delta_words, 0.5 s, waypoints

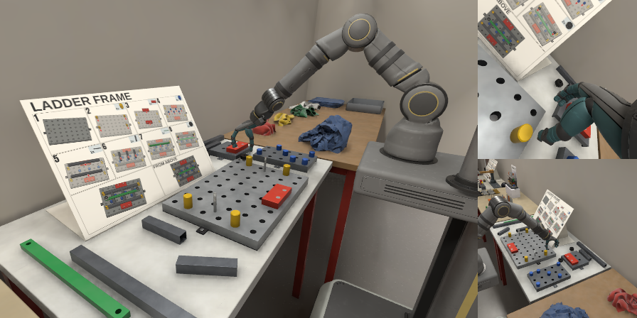R 25 321 938, 0 100 1, -86 0 51, 59, tips 13 4 104, 20 75 105, 5 75 105. Base. Camera 388, 1 37 93, 100 -3 0

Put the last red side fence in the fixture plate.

R left 19 down 21 away 150 tipaway 0t500499500i500500500 B500500500
